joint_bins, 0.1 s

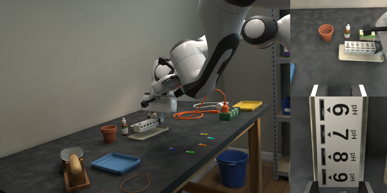R joints -11 39 13 87 8 53 -85, 781 -340 60, 5 25 -97, 98 -21 0, 40. L joints 51 23 -10 99 -79 26 -80, 624 -146 225, 84 -15 -51, -17 -99 2, 27. Camera 151 728 361, 53 -83 -15, -85 -52 -9

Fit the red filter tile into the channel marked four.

128 129 128 128 128 127 128 95 128 128 128 128 128 128 128 88
